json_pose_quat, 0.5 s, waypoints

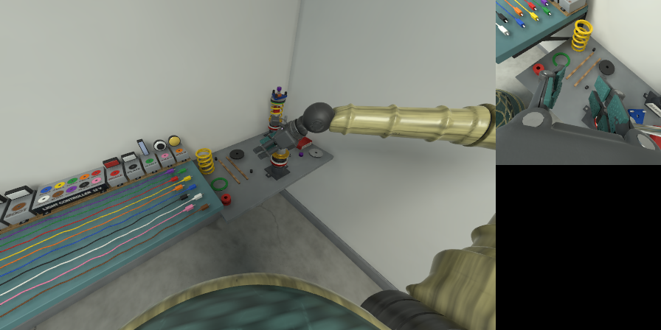R 637 -176 958, 44 55 -71, 79 -61 2, 54. Base. Camera 132 -17 1342, 73 -14 -67, -19 -98 0
{"arm": {"position": [0.637, -0.176, 0.958], "rotation": [0.162, -0.828, -0.411, -0.346], "gripper": 0.054}, "base": [0.000, 0.000, 0.000]}

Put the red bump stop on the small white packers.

{"arm": {"position": [0.616, -0.100, 0.932], "rotation": [0.248, -0.710, -0.581, -0.311]}}
